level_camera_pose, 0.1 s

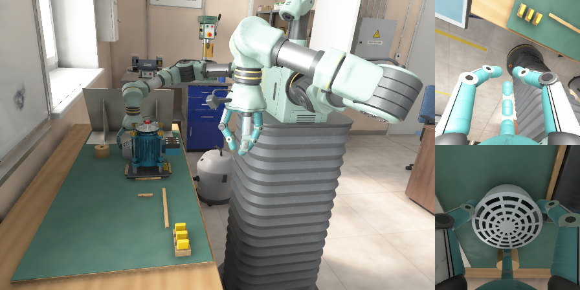R -342 521 1281, 0 100 0, -31 0 -95, 100, tips 0 -58 147, 50 28 147, -50 28 147. L 72 259 672, 0 100 0, -90 0 44, 22, tips 0 19 147, 16 -9 147, -16 -9 146. Base. Camera 576, 2 36 93, 100 -6 0
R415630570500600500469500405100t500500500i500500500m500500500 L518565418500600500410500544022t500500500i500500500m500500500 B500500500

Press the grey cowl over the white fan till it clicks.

R414626570500600500470500405085t500521499i472485496m529484496 L518565418500600500410500544021t500501501m500500501
